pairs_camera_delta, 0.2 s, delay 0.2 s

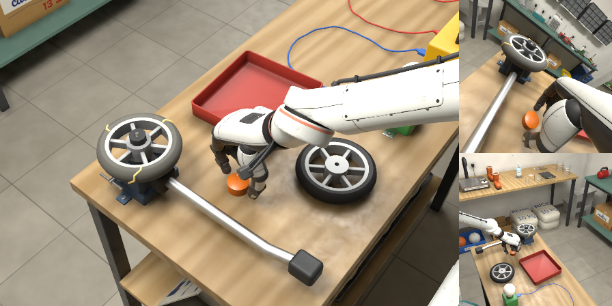R 19 48 1072, 2 65 76, -65 -57 51, 35, tips 21 27 176, 21 105 178, 9 61 104, -14 57 88, -31 56 82. Camera 878, -1 -65 -76

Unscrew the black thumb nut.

position x=-9 y=-53 z=-60 rotation rx=+0.1 ry=+0.8 rz=+1.2 grip=-1 thumb thumb_x=+0 thumb_y=-1 thumb_z=+0 index index_x=+0 index_y=+0 index_z=+0 middle middle_x=+0 middle_y=+0 middle_z=+2 ring ring_x=+0 ring_y=+0 ring_z=+4 little little_x=+1 little_y=+0 little_z=+2
